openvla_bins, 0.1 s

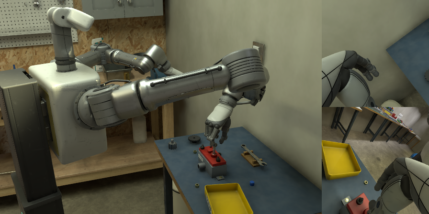R 211 138 1156, -2 94 33, -72 22 -66, 11, tips 16 31 122, 18 70 123, 7 47 80, -11 43 71. L 87 -55 1502, 3 93 37, -96 13 -23, 67, tips 12 -9 134, 26 -92 136, 6 -93 136, -11 -44 71. Base. Camera 692, -4 -93 -37

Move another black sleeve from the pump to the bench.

128 133 129 129 126 127 27 128 128 128 128 128 128 128 128 128 128 128 128 128 128 128 128 128 128 164 128 128 128 128 128 128 128 128 128 128 128 128 128 128 128
